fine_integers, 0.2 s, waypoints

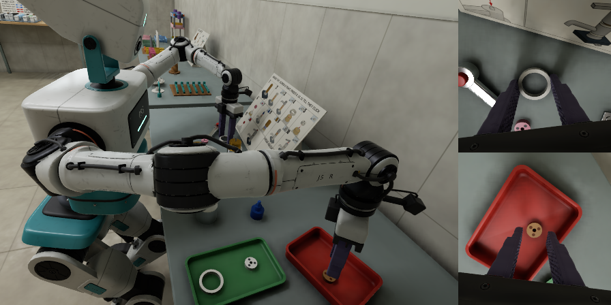R 624 -337 60, 8 -4 -100, -51 -86 0, 39. L 414 277 18, 0 0 -100, 56 -83 -1, 50. Base. Camera 329 -649 530, 10 84 -53, 99 -6 9
62407,-33687,6000,30054,-8257,1331,3887,41387,27722,1820,-30018,-9105,46,4964,0,0,0

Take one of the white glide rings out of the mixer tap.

62407,-33685,6003,30066,-8277,1340,3887,41397,27715,1331,-30036,-9111,21,6163,-1,0,-4
